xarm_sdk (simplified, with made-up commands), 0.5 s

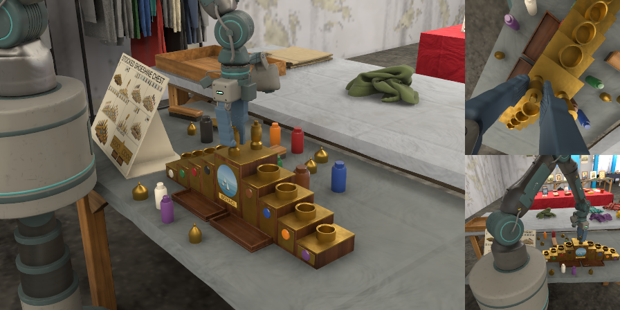R 445 -335 906, -1 0 -100, 87 49 -1, 25. Base. Camera -51 -1373 1340, 39 84 -38, 90 -43 -3
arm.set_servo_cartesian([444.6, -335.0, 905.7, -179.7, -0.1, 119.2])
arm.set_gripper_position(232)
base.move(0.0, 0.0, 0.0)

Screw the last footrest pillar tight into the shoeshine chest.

arm.set_servo_cartesian([443.0, -348.4, 903.1, -179.8, 0.4, 50.8])
arm.set_gripper_position(0)
